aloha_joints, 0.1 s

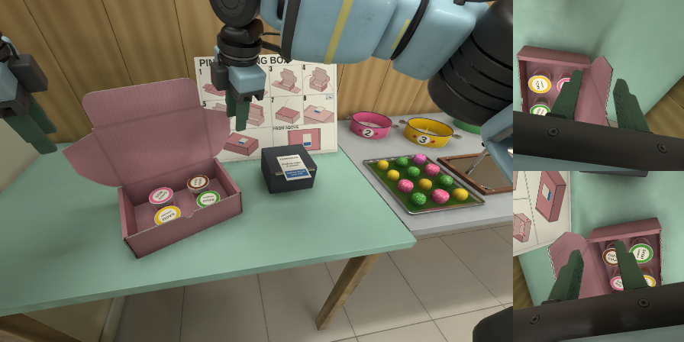R joints 145 19 -94 72 100 -89 -49, 631 -97 204, 23 5 -97, -95 -20 -23, 38. L joints 152 34 -98 83 101 -95 -28, 597 215 232, 22 6 -97, 95 23 22, 38. Torso joints 316. Base. Head -16 40. Camera 224 -24 406, 73 -21 -64, -28 -96 0
[2.647, 0.597, -1.708, 1.456, 1.762, -1.661, -0.491, 0.34, 2.532, 0.333, -1.649, 1.251, 1.751, -1.549, -0.859, 0.34, 0.316, 0.000, 0.000, 0.000, -0.281, 0.700]

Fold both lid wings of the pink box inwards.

[2.640, 0.540, -1.728, 1.340, 1.762, -1.647, -0.554, 0.34, 2.529, 0.212, -1.645, 0.986, 1.756, -1.589, -1.027, 0.34, 0.316, 0.000, 0.000, 0.000, -0.279, 0.700]
